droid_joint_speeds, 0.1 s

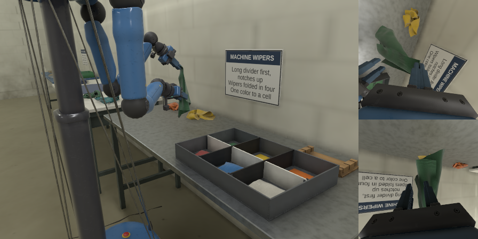R joints -47 -9 109 -36 -43 25, 471 80 218, 84 34 -42, -45 86 -22, 30. L joints -11 2 141 -8 -97 -74, 503 164 374, 72 -1 -69, 69 16 71, 2. Torso joints 815. Base. Camera -281 -1105 512, 50 82 -29, 85 -53 -5

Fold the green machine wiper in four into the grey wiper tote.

[0.06, 0.18, -0.23, 0.03, -0.03, 0.01, 0.68, 0.00, 0.00, 0.01, 0.00, 0.00, 0.00, 1.00, 0.000, 0.000, 0.000, 0.00]
